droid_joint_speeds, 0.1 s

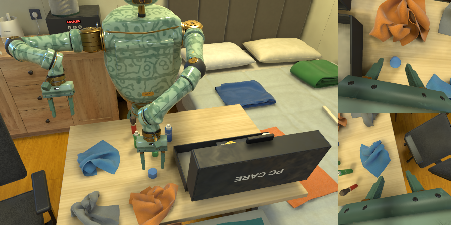R joints 109 88 -93 133 -128 100 -166, 402 -369 195, 27 0 -96, 1 -100 0, 60. L joints 93 -7 -104 47 -120 78 -150, 625 -46 55, 26 -3 -97, -13 -99 0, 60. Torso joints 271. Base. Camera 1304 -125 811, -79 16 -59, 20 98 0

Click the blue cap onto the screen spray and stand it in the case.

[0.00, -0.01, 0.00, 0.00, 0.00, 0.00, 0.00, 0.46, -0.19, -0.11, -0.03, -0.27, -0.01, -0.16, -0.05, 0.45, 0.000, 0.000, 0.000, 0.00]
